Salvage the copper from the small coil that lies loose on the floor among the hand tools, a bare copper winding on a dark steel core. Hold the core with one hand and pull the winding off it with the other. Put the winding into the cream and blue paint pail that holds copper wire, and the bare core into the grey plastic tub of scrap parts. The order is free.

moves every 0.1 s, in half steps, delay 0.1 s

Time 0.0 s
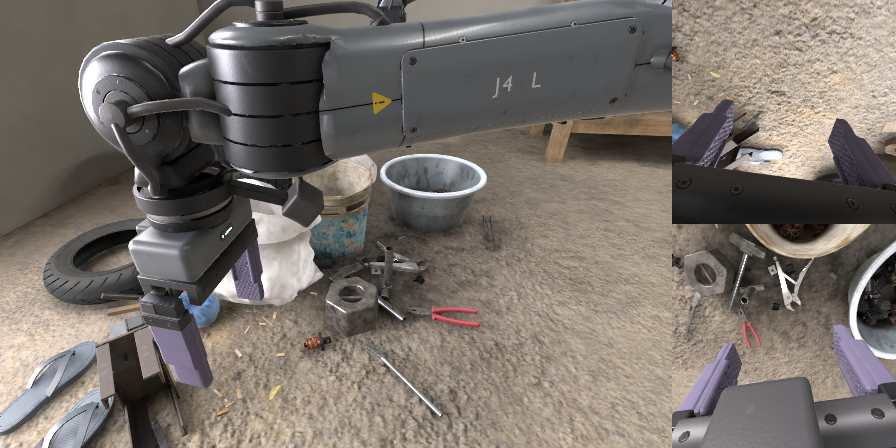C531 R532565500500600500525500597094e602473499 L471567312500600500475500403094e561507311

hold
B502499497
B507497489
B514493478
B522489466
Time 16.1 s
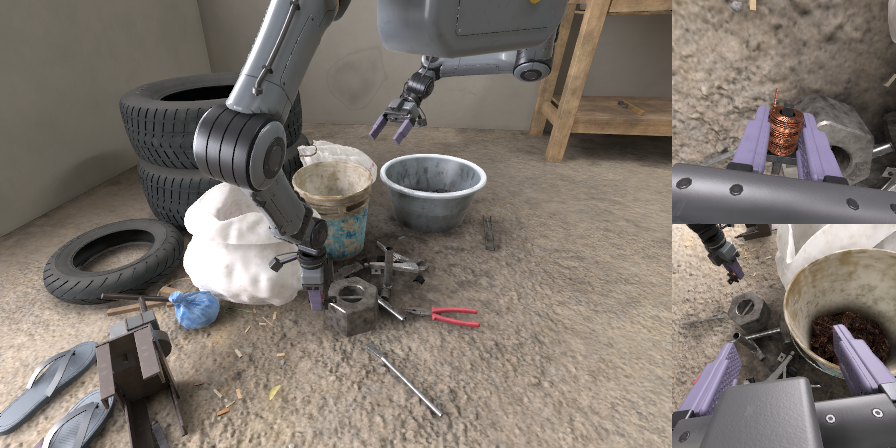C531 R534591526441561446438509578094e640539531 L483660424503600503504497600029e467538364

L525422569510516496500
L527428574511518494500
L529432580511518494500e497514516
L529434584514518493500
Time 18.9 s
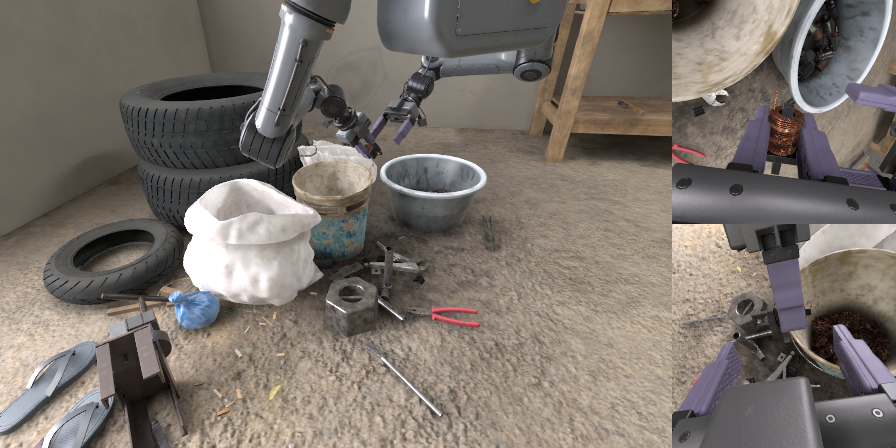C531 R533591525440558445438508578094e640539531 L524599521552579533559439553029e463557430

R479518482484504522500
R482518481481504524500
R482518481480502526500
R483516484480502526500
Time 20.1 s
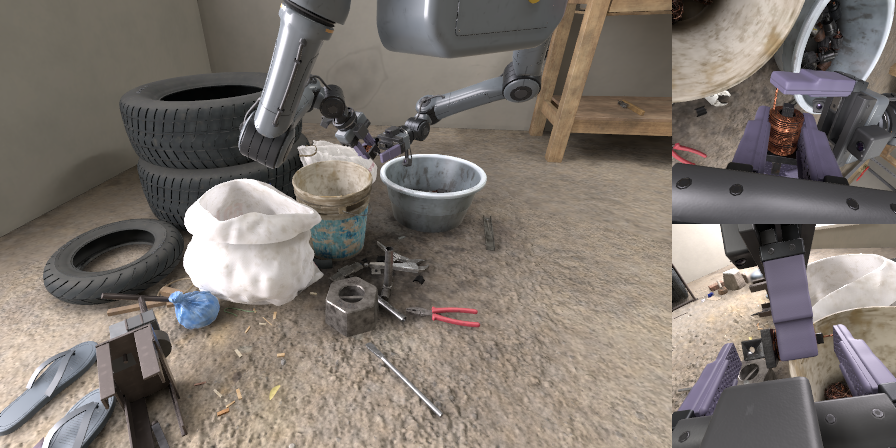C531 R522600516423516438438507578094e630550522 L523599521551579533559440554029e463557430

R498502495498498499460
R496500494500498500460
hold
R498500495500498500460
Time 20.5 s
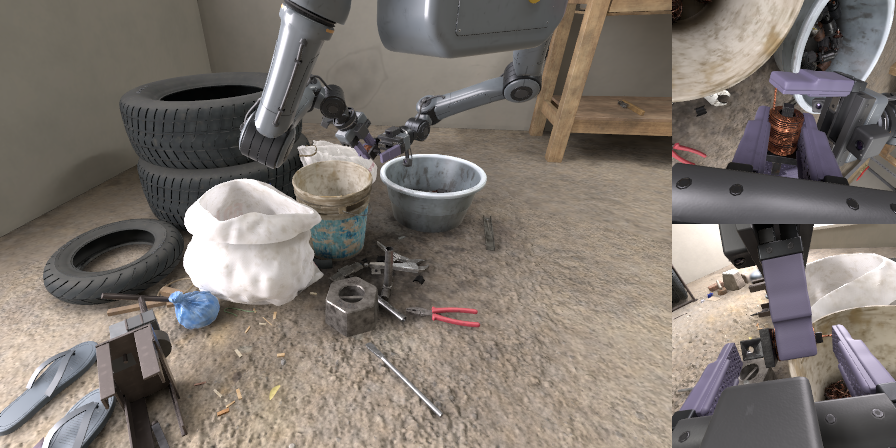C531 R522600516423516439439507579078e630550522 L524599520551579532559440554029e463557430

R501500494498498499460
R499500497501498498490
R497500497501498498490
R495500496500498500490 L504498502501500498516
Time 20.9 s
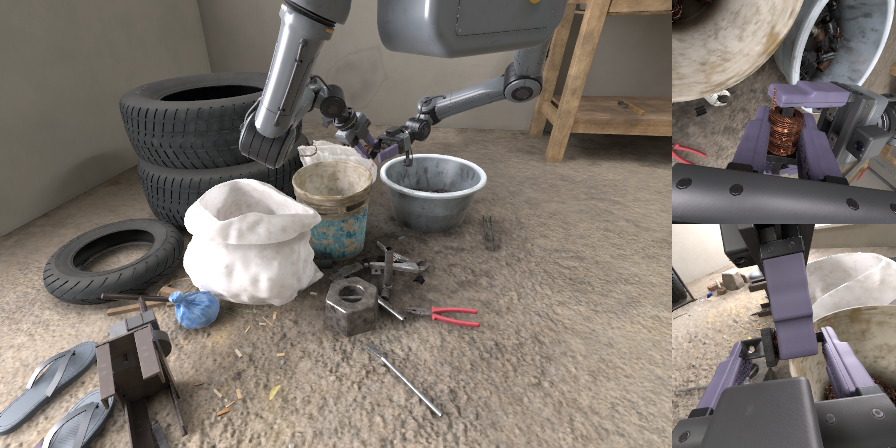C531 R523600516423516439439507579071e630550521 L524599521551579533559440554029e463557430

hold
hold
R497498497
hold
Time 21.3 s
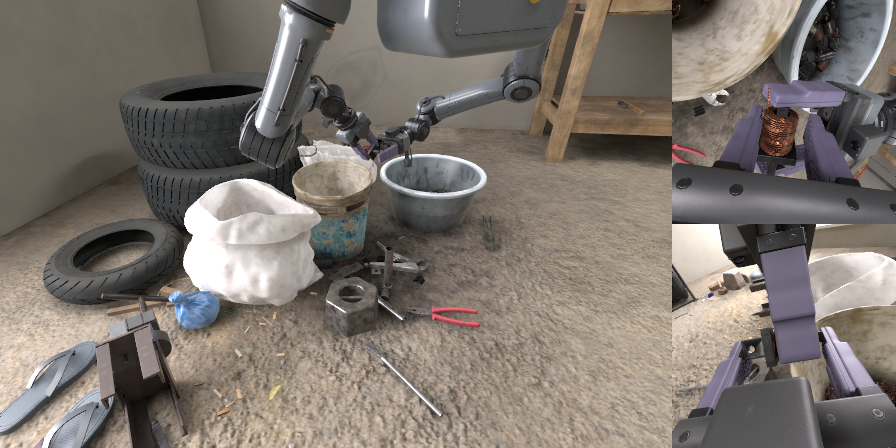C531 R522600515423516438438507578071e630551521 L524599521552579533558439554045e463557430

hold
L502504501
L515520506498502499500
L529538513497504497500
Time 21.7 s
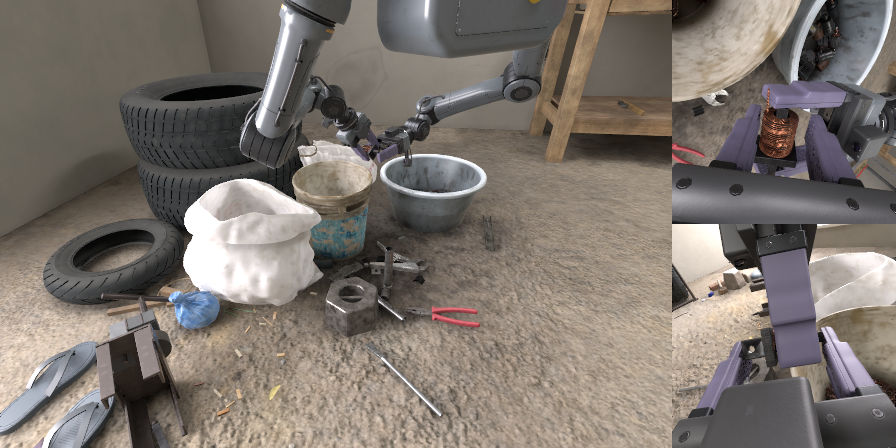C531 R522600515423516438438507578071e630551521 L525601521552579532559439554045e464557431

L539548516497504497500
L539550515497504497500
L524532510
L509512504
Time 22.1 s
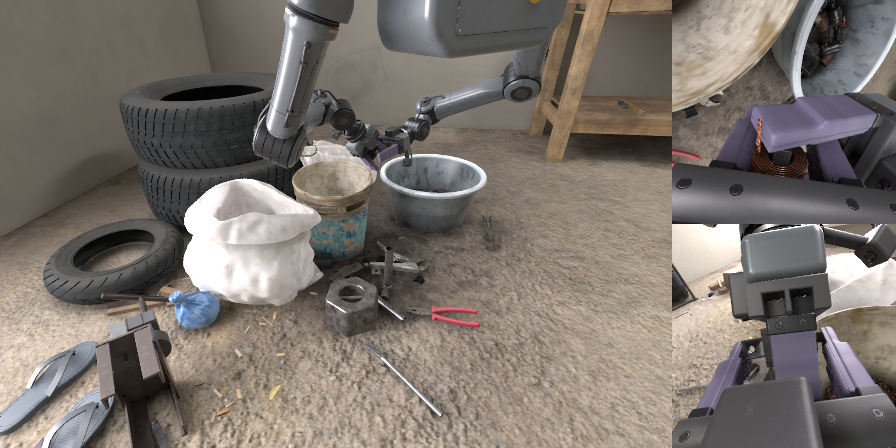C531 R522600515423517438438507578071e630551521 L533610524555578529559439553045e469559434

L502504501500502500500
R495496496499498502500
hold
L504502502498500499460
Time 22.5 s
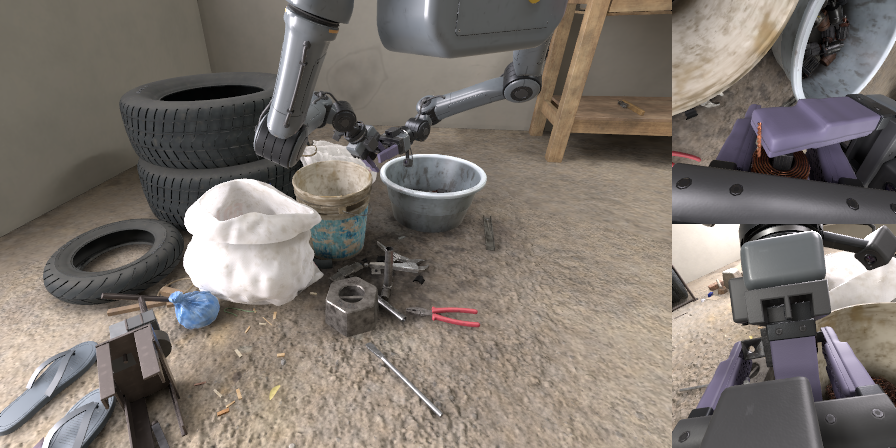C531 R522600515423517438439508579071e630550522 L532610525555578529559439553045e470559435

L504502502498500499460
L502502501501500498460
hold
L501502498498502499460
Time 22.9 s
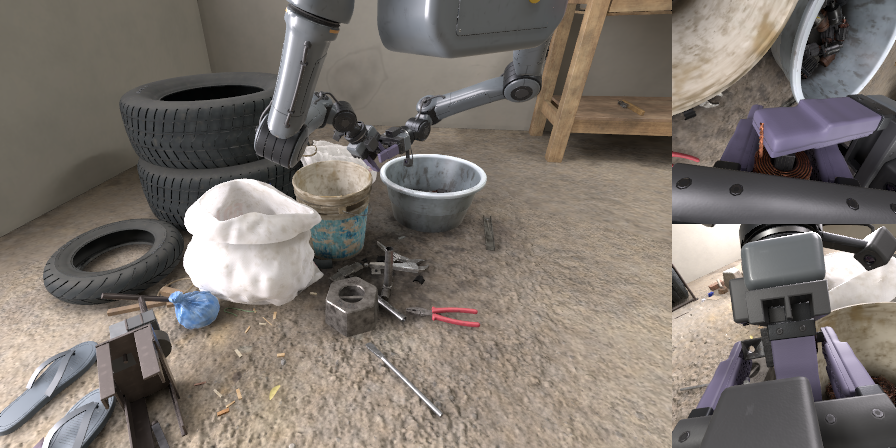C531 R523600516423517438439508579071e630550522 L532611525555578530558438553034e469559434

hold
R494496493 L507500503
R489496489 L511500509
R484494480 L515500515
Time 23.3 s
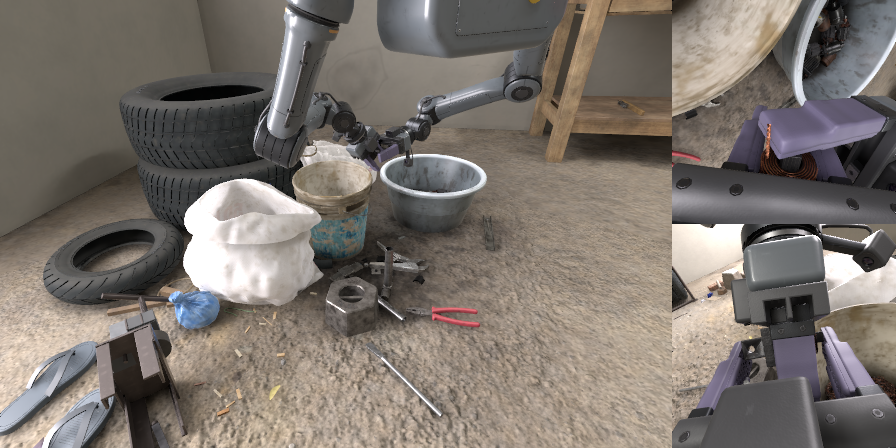C531 R523600516423517439439508579071e631550521 L532611525556578529558439553033e469559434

R482492471 L516498520498502499500
R481492462 L518498523496504498500
R483490454 L518498525493506497500
R483490447 L516498529492506494500
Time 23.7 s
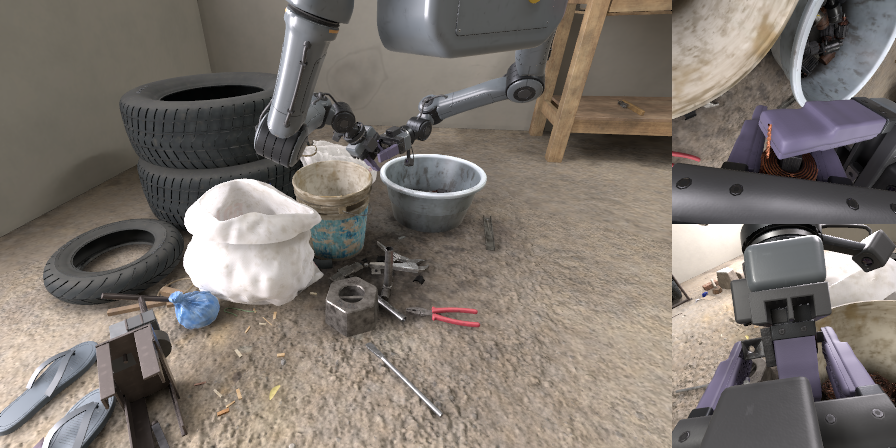C531 R523600517421518442442509581071e633551520 L533611525557577528559438552033e470559436

R485490444 L513498531492506494500
R485490437 L510498533489506495500
R498500499500498500500 L498500499500498500500
L504500495504502502500
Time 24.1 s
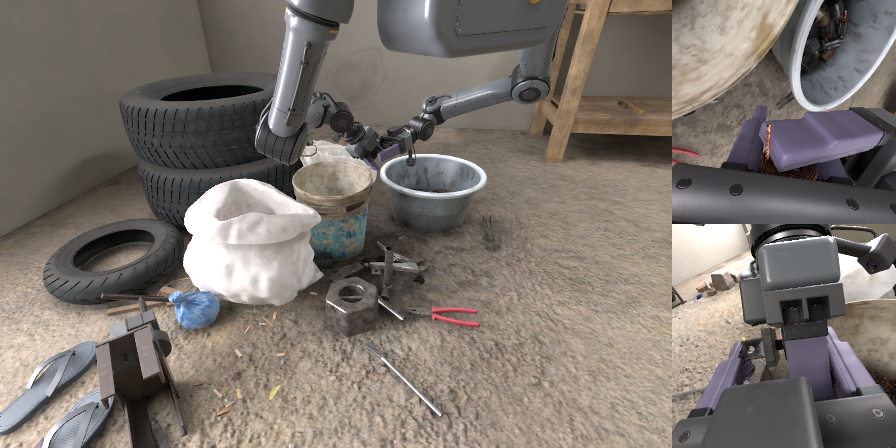C531 R524600516420519443443509582072e634551518 L533610525558576528557437552034e469559435

hold
hold
R498498504
R501498498499498502500 L501498498
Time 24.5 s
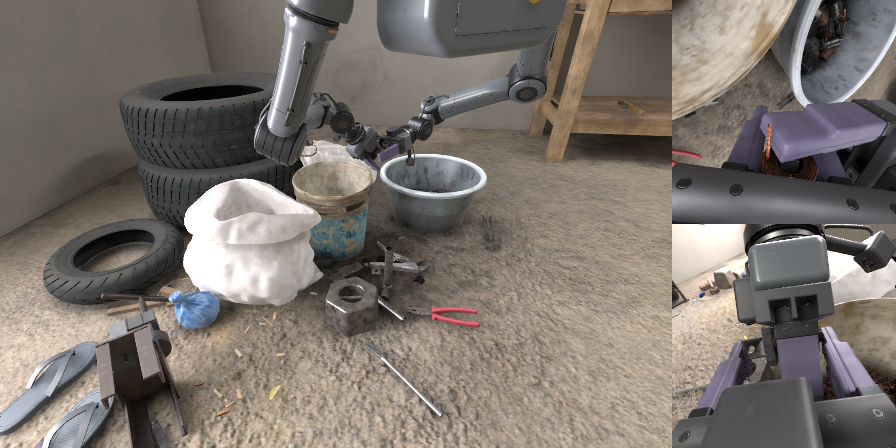C531 R523600517421519442443509582071e633551519 L533611526558577527558437552033e469558436

R501496494498496504500 L497496497501498503500
R499494493498494504500 L494496498500496504500
R500496496500492504500 L493496501500496504500
R501496498 L495496502
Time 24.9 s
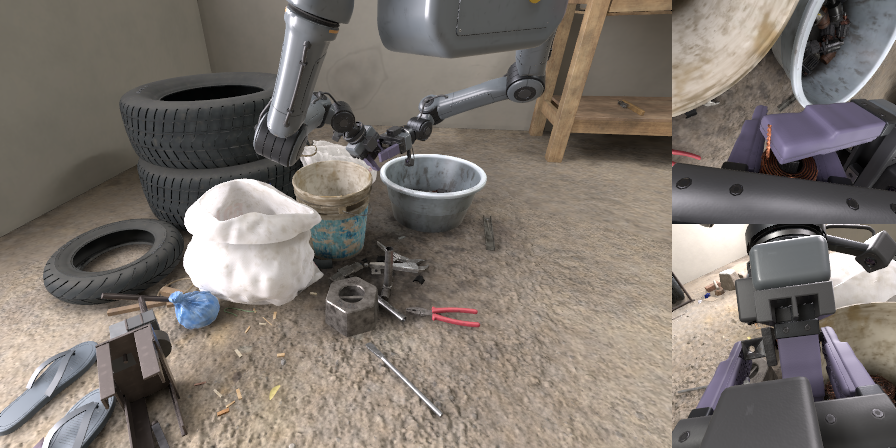C531 R523600516423516439439508579071e631550521 L532610525556578528559439553033e469558435

R500498500
hold
hold
hold
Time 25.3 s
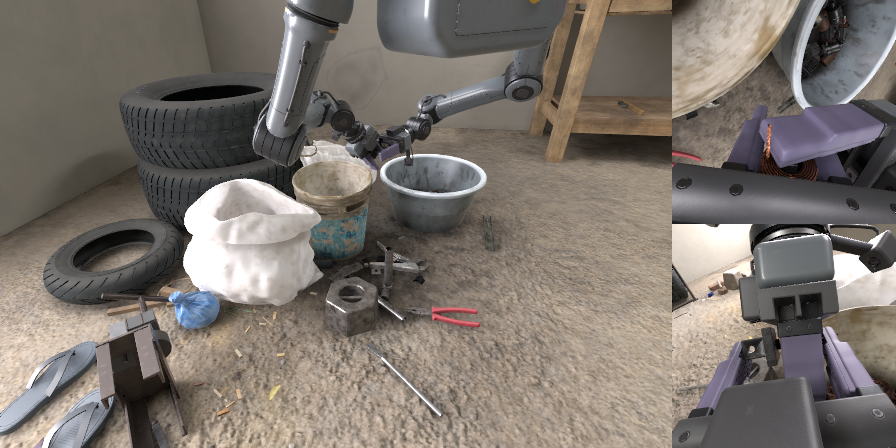C531 R523599516423516438439507579071e631550521 L532610525556578529559439553033e469558435

L499500502500500500510
L499500502500500500508
L499498502
hold
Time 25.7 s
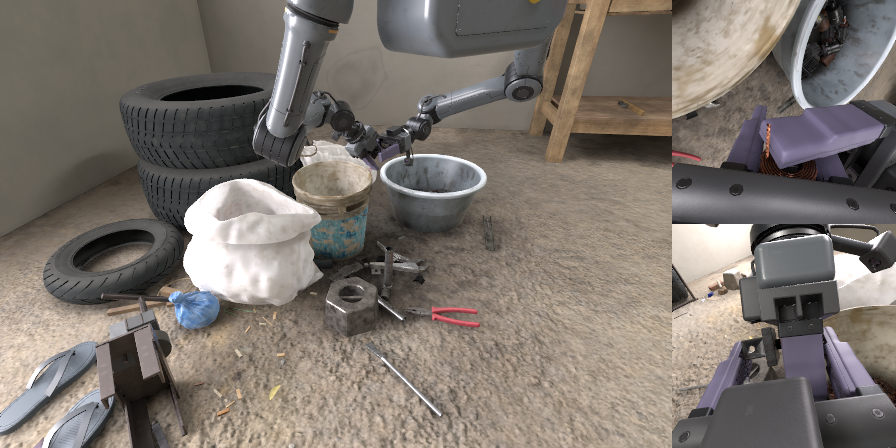C531 R523599516423516438439507579071e631550521 L532610525556578529559439553042e469558435

hold
hold
L493492497502498501500
L481474490503498503500
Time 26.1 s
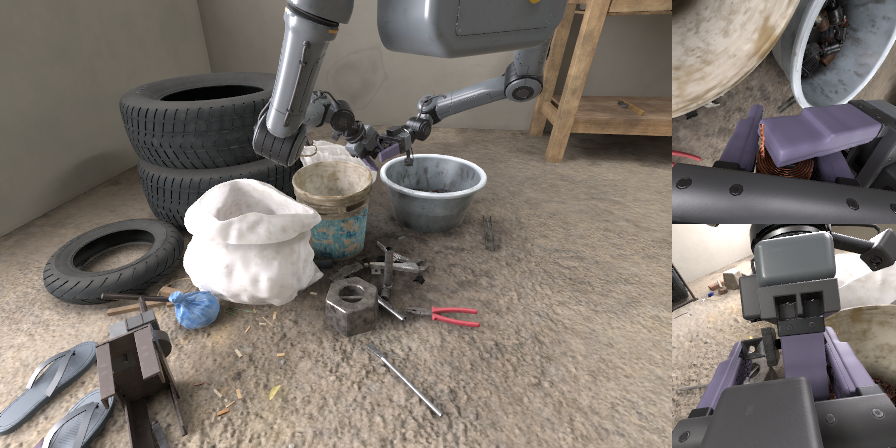C531 R523599516423516438439507579071e631550521 L531609525555578529559438553041e468558434

L472462484503496503500
L468456482503496503500
L472462484503496503500
L481474490
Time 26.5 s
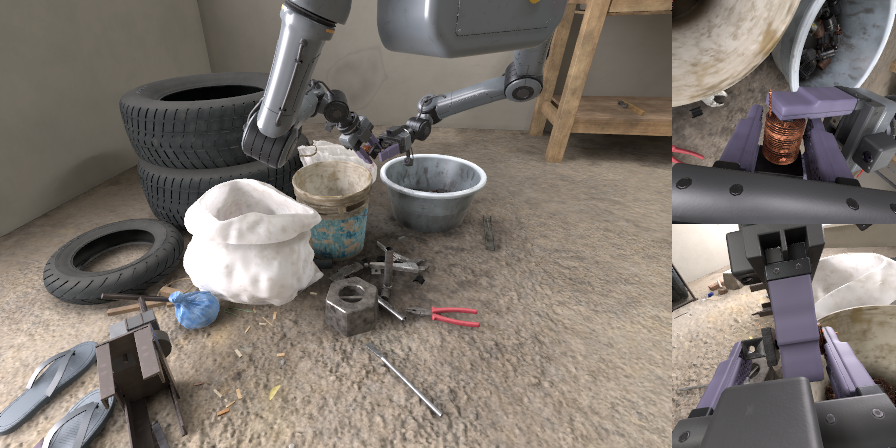C531 R523599515423516438439507579071e631550521 L525600521552579533559439553041e463557430

L492488494502500501500
hold
hold
L499500502500500500460
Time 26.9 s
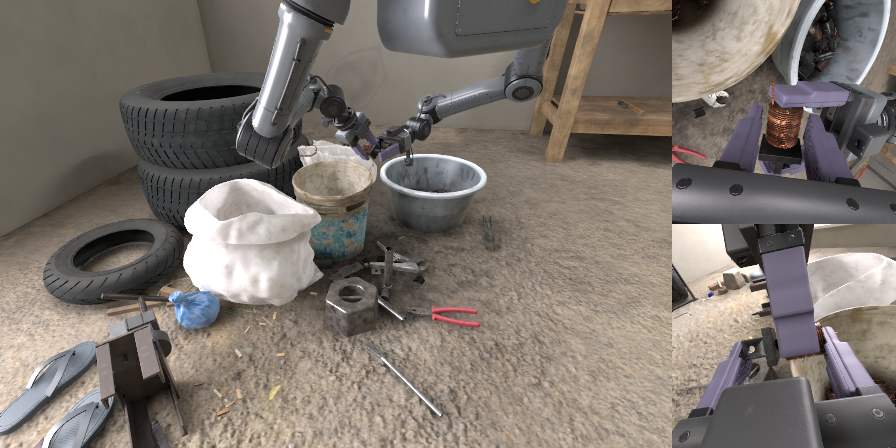C531 R523599516423516438439507579071e631550521 L524599521552579534559439553041e462556429

L499498502500500500460
L500500500500500500460
L500500500
L500500500500500500470
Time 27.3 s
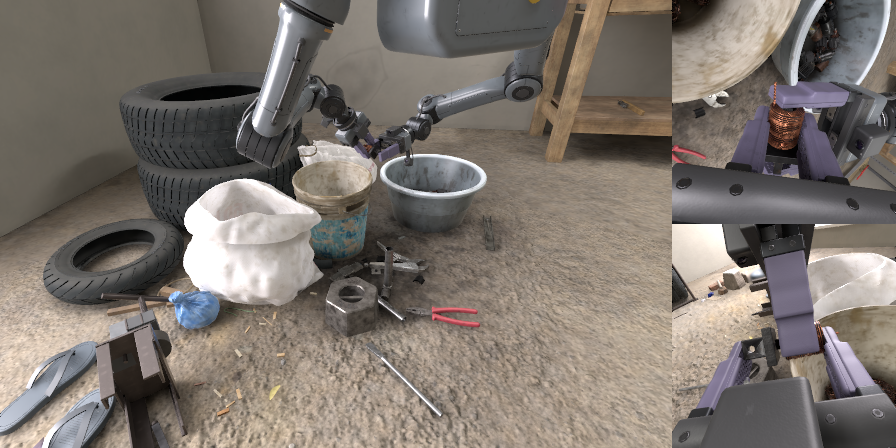C531 R523599516423516438439507579071e631550521 L524599521552579534559439553029e462556429

hold
R500500500500500500513
hold
hold
hold
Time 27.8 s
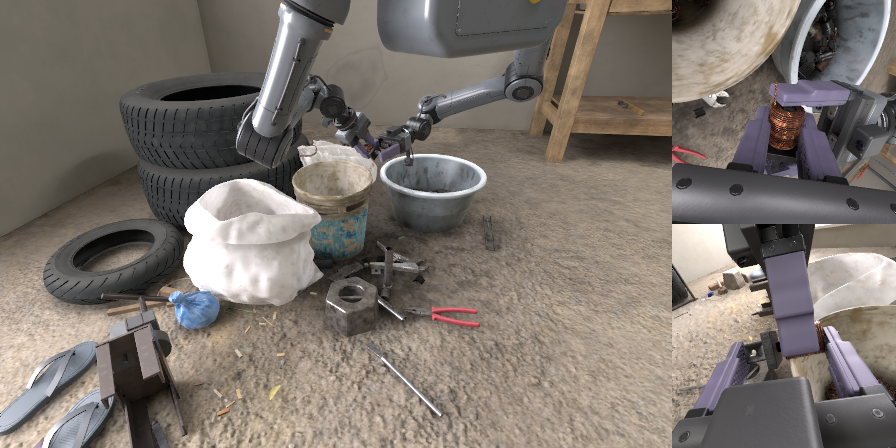C531 R523599516423516438439507579084e631550521 L524599521551579534559439553029e462556429

R502500501501498498500
R512494507507498490500
R522486516514498482500
R525478517519498476500
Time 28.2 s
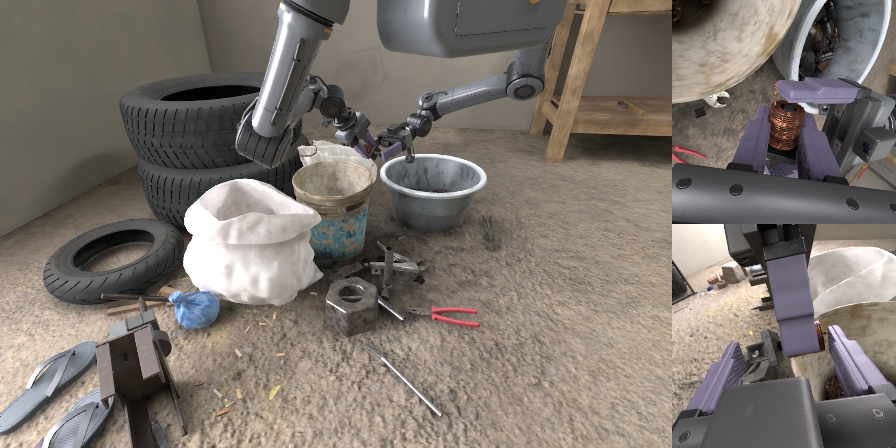C531 R525598517425525439438507578084e635548523 L523599521551579534559439553029e462556429

R524474515521498472500
R522472509521498472500
R517472505521496472470
R517476501520496474500
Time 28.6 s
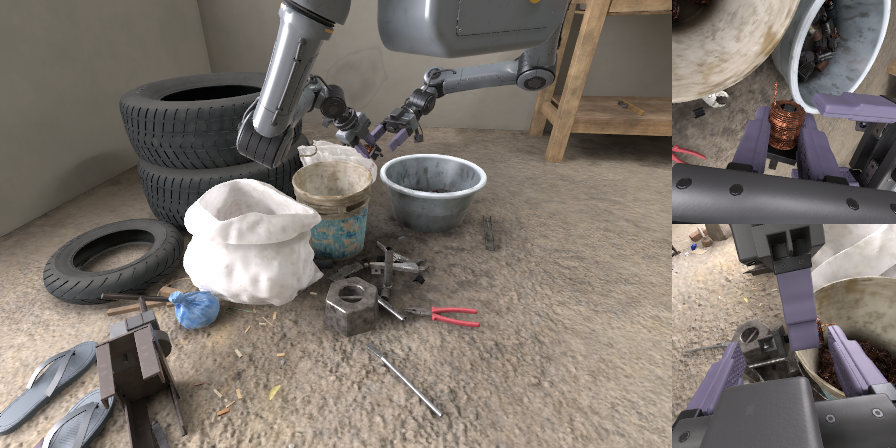C531 R530593519433547443439508578084e640544525 L524599521552579534559439553029e462556429

R518482499522494483500
R512490498537474511500
R505498498552450537500
R500500500560440549500
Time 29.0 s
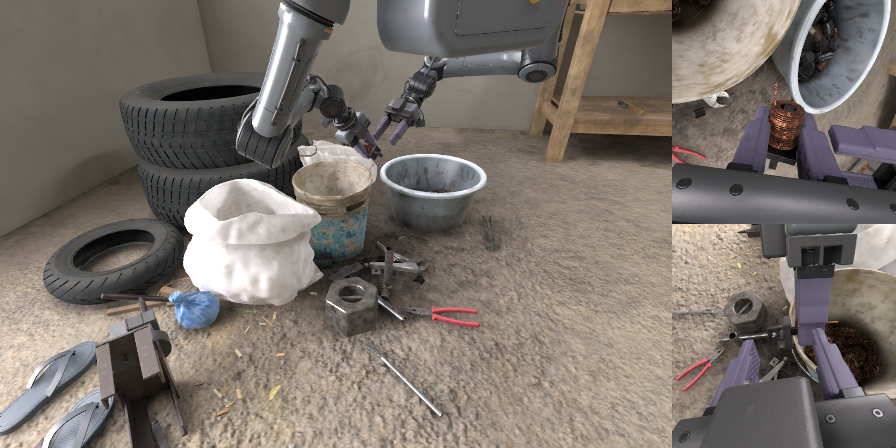C531 R533589519441561448425482564054e642538530 L524599521551579534559439553029e462556429

R498500499561438552500
R499500502560436554500
R499498502562436554500
R500500500562438554500
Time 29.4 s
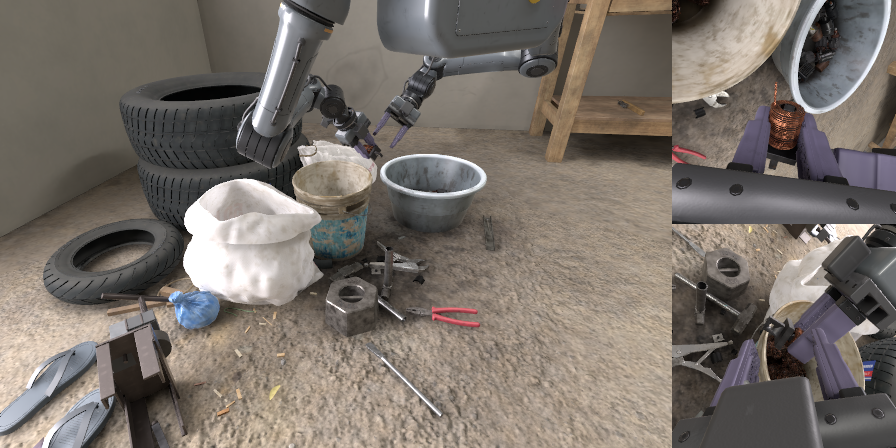C531 R533589519441561447426433504054e643535533 L523599521551579534559439553029e462556429

R499504497556442548500
R485516485535464530500
R468530473
R465534470
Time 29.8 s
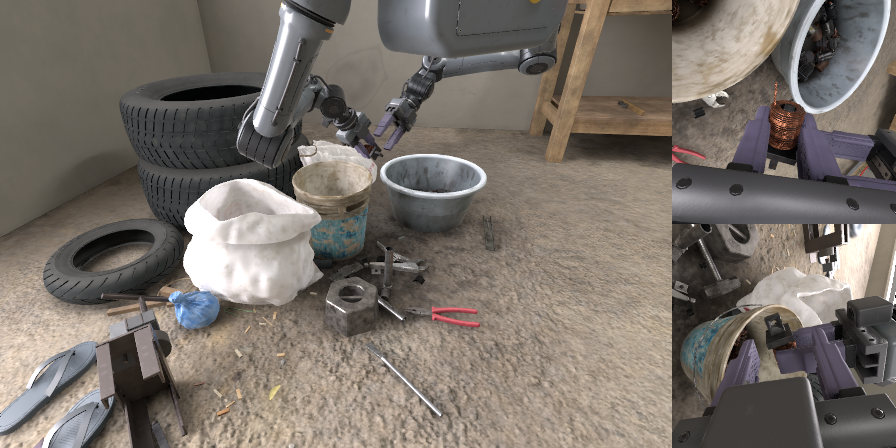C531 R531592517441561447448421467054e642535534 L524599521551579534559439553029e462556429

R473526478
R485514489
hold
R503500503
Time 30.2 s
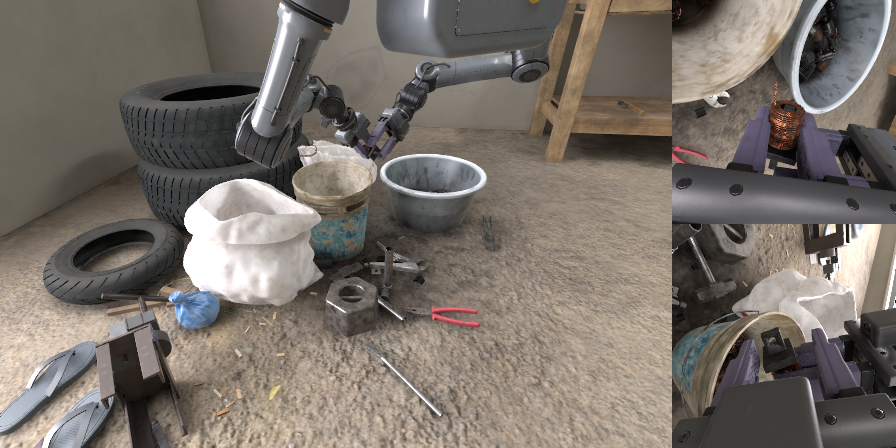C531 R526597513441561447448421467054e637539532 L523599520551579534559439553029e462556429

R504500502500500500460
R500500500500500500460
R498500499500500500460
R498500499500500500460
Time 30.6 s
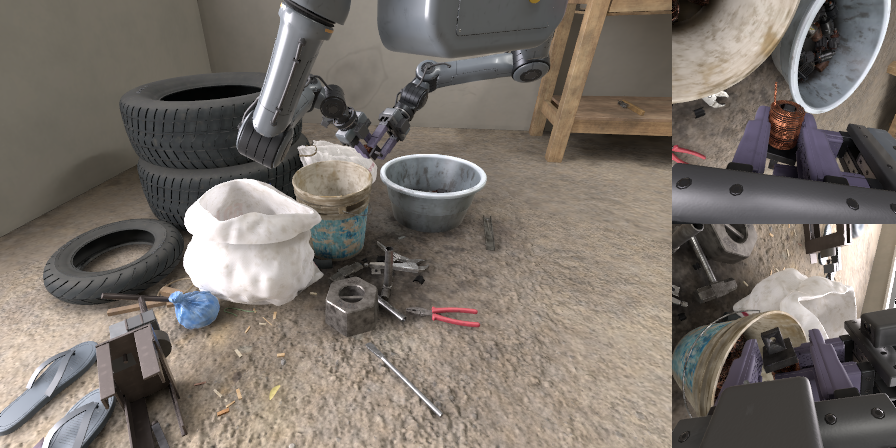C531 R526597513441561447448421467035e638539532 L524599521552579534559439553029e462556429

R500498500500500500465
hold
L501500503
L494502508
